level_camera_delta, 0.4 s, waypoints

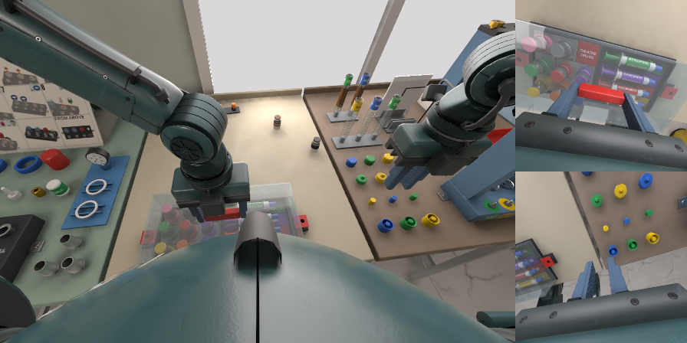R 264 317 224, 0 100 0, 100 0 1, 22. L -69 365 183, 0 100 0, 99 0 11, 69. Base. Head 0 52. Camera 1313, 0 79 62, 100 0 0

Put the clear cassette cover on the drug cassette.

L500503500500500500490 B500500500 E500499
